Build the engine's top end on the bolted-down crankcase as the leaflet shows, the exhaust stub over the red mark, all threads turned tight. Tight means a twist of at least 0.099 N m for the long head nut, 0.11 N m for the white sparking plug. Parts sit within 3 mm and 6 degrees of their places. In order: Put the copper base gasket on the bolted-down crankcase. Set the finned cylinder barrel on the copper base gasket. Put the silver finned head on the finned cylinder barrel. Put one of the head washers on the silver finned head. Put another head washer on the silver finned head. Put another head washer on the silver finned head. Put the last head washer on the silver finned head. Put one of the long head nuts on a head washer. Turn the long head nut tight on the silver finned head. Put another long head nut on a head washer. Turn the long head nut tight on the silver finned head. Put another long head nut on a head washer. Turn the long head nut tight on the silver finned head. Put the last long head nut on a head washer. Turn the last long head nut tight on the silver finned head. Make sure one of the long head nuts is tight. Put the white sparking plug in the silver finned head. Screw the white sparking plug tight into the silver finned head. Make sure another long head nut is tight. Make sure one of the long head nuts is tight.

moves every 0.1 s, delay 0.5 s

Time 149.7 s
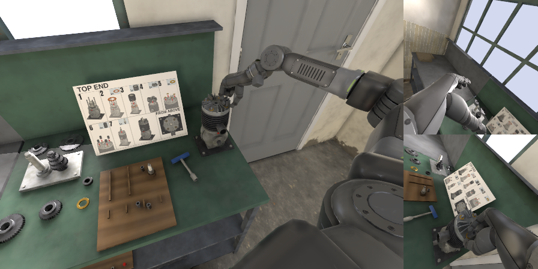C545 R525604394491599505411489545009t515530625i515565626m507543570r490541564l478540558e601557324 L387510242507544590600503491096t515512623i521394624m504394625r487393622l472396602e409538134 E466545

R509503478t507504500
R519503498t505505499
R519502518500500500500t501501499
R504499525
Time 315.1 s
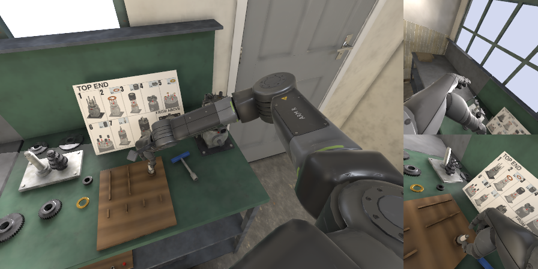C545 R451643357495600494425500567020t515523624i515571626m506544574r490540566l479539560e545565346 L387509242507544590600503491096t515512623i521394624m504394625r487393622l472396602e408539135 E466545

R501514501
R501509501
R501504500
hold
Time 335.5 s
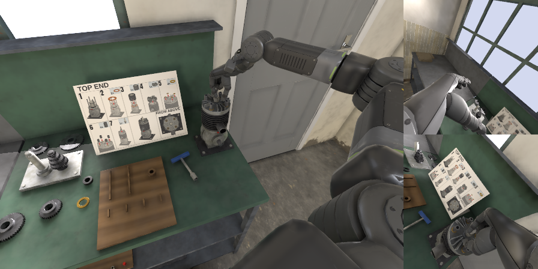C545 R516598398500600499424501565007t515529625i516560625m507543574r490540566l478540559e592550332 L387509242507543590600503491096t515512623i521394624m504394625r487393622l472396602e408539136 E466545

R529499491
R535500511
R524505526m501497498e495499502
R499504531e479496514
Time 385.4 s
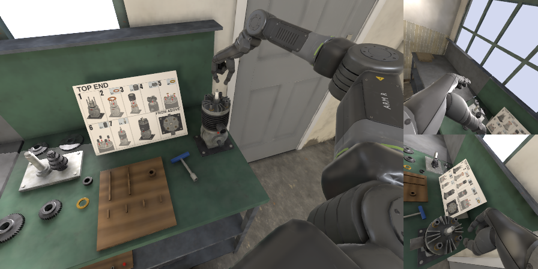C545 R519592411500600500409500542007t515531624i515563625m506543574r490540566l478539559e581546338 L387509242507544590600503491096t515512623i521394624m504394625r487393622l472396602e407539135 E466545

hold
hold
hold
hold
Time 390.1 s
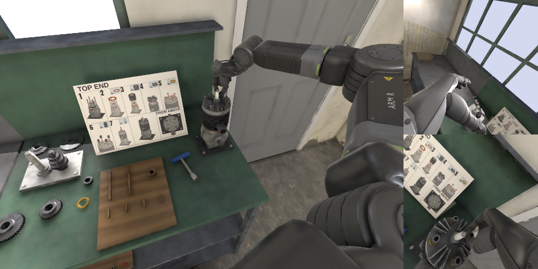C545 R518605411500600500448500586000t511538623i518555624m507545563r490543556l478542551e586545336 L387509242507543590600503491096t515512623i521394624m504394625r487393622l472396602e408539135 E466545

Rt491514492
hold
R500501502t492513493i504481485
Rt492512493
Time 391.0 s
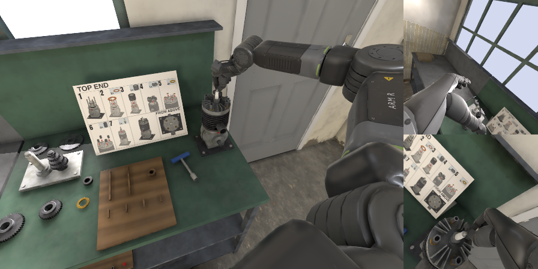C545 R518605410500600500448500586000t530559614i519541619m507545563r490543556l478542551e586545335 L387509242507543590600503491096t515512623i521394624m504394625r487393622l472396602e407539135 E466545

Rt490485510i495510502m500498507r500497503l501498505
Rt488470514i494522505m500500508r500498508l501498507
R500499501t488470512i493524505m500500506r500499505
R504499503t490473508i493519504m499500505r500500506l500499504
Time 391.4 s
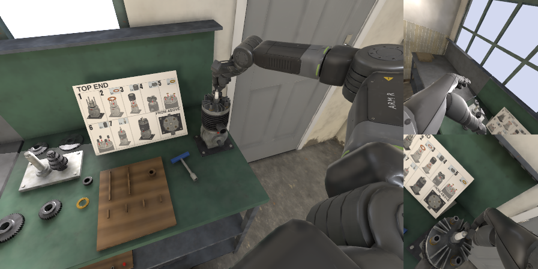C545 R518605410500600500448500586000t531561613i520540615m507545563r490543556l478542551e585545335 L387509242507544590600503491096t515512623i521394624m504394625r487393622l472396602e407539135 E466545

R504496506500501499500t495489501m499500502r500500502
R504489504t496493499m499500502r500500502
R501484501t496495498
R500479499t497498498
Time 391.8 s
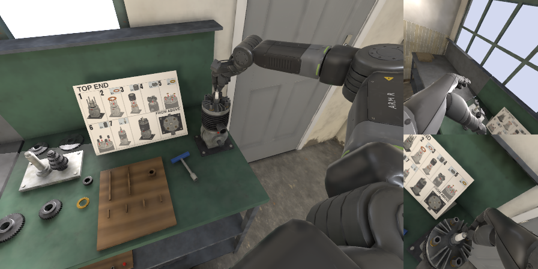C545 R517603411499600501448499586000t526545625i517555619m507544570r490540562l479540557e586545336 L387509242507543590600503491096t515512623i521394624m504394625r487393622l472396602e407539135 E466545

R499477500
R499477501t499501499
R499477501t499501500
R499485501t499501500
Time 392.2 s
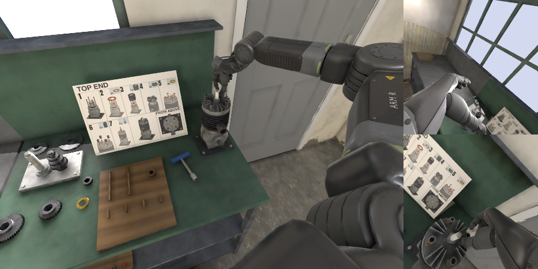C545 R519602411501600500449500586012t519529627i515569622m506543573r490540565l479539560e586545335 L387509242507544590600503491096t515512623i521394624m504394625r487393622l472396602e407539135 E466545

hold
hold
hold
Rt500501499
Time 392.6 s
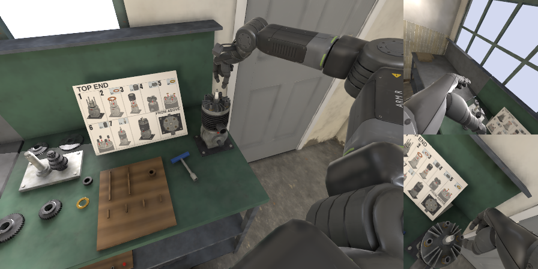C545 R519592412500600500449500586012t516529625i515569622m506543574r490540566l479539560e586543335 L387509242507544590600503491096t515512623i521394624m504394625r487393622l472396602e407539135 E466545

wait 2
R496500499500496500500
R491500497499489499500t499500500
R487499496498483498500
R485499496498481498500
R485500496498482499500e488497506
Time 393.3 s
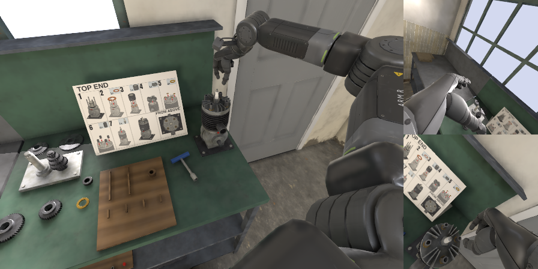C545 R519590412501600500449500586011t516531624i515569622m506543574r490540566l479539560e586542335 L387509242507544590600503491096t515512623i521394624m504394625r487393622l472396602e407539135 E466545

R485500496498482499500
R485499497498482498500
R485500496498482498500
R486500496498482499500
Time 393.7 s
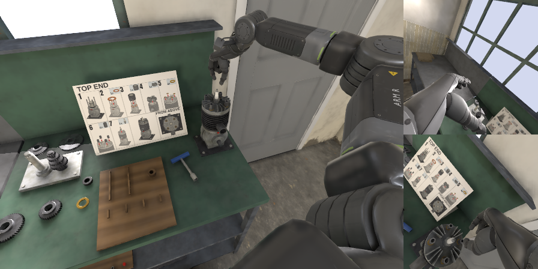C545 R515590410502600499435503576011t515531624i515569622m506543574r490540566l479539560e584542336 L387509242507544590600503491096t515512623i521394624m504394625r487393622l472396602e407539135 E466545

R486500496498482499500
R489505497499486499500
R494514498499493499500
R500521500
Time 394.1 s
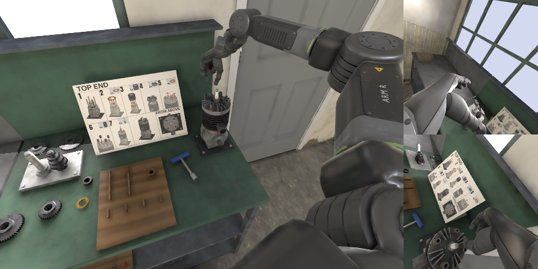C545 R509589408505600497418506557011t515531624i515569622m506543574r490540566l479539560e578541338 L387509242507544590600503491096t515512623i521394624m504394625r487393622l472396602e407539135 E466545

R500523500
R501521500
R500517500
R500511500
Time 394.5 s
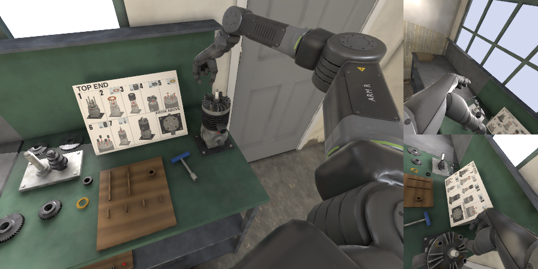C545 R505591407508600496408509537011t515531624i515569622m506543574r490540566l479539560e572543341 L387509242507544590600503491096t515512623i521394624m504394625r487393622l472396602e407539135 E466545

R499505500
hold
hold
hold
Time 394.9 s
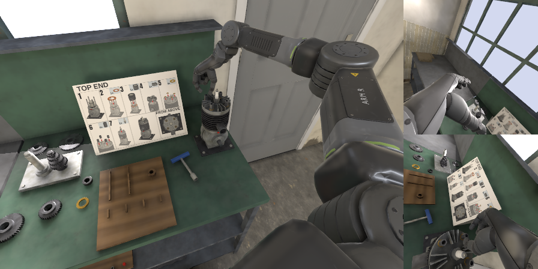C545 R505600407508600496407509537011t515531624i515569622m506543574r490540566l479539560e571546342 L387509242507544590600503491096t515512623i521394624m504394625r487393622l472396602e407539135 E466545

hold
R500499501
R501499501
hold
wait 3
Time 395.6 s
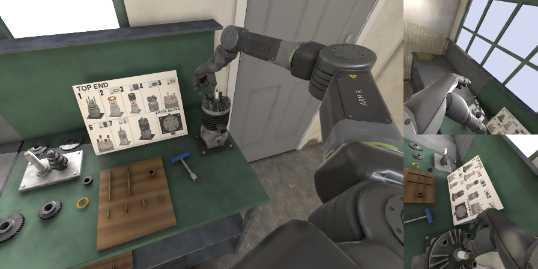C545 R504602407508600496407509537011t515531624i515569622m506543574r490540566l479539560e571548342 L387509242507544590600503491096t515512623i521394624m504394625r487393622l472396602e407539135 E466545

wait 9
R500502500t500502500i496506499e500498500
R500504500i496501499e500499500
R499504500t500502500i496498499e500498499
R499504500i496498499e500502500
Ri496498500e500502500
hold
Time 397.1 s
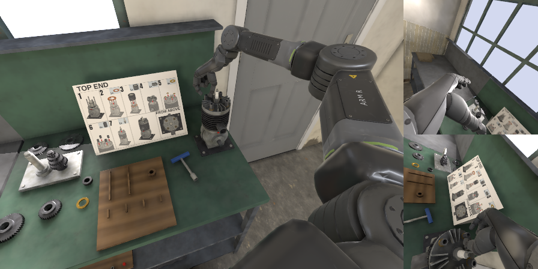C545 R505602407508600496407509537011t515531624i515569622m506543574r490540566l479539560e571548342 L387509242507544590600503491096t515512623i521394624m504394625r487393622l472396602e407539135 E466545

R500500501
Ri496497499
hold
hold
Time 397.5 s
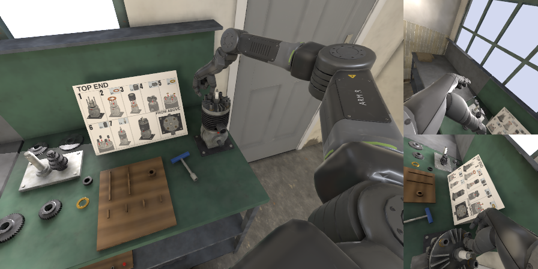C545 R504604407508600496407509537010t515533624i515571622m506543574r490540566l479539560e571548342 L387509242507544590600503491096t515512623i521394624m504394625r487393622l472396602e407539135 E466545

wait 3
Rt501506498i497504498l500500499
Rt499500500i496510499
Rt500499500i496503499
Ri498495501
Rt500499500i498493501
Rt500499500i498494501l500500501
Rt500499500i498495500
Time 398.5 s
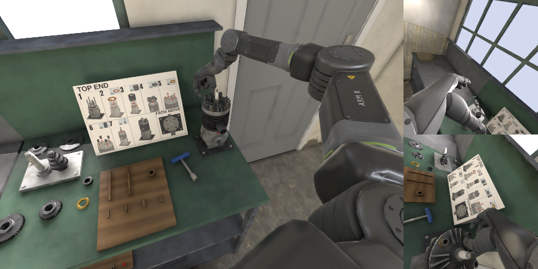C545 R505605407508600496407509537009t515533624i515571622m506543574r490540566l479539560e571548342 L387510242507544590600503491096t515512623i521394624m504394625r487393622l472396602e407539135 E466545

Rt500499500i498495500
Rt500499500
Rt500499500i498496499
Rt500499500i498496499
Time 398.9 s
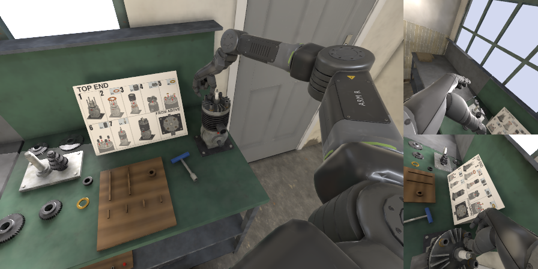C545 R505605407508600496407509537011t515532624i514573623m506543574r490540566l478539559e571548342 L387510242507544590600503491096t515512623i521394624m504394625r487393622l472396602e407539135 E466545

Rt500499500
hold
Rt500499500i497497500
hold
Rt501504499i498500499l501500499
Rt502521493i500489494m500500498r500500498l501500498
Rt500502500i497505499m500500501r499500500l501500500
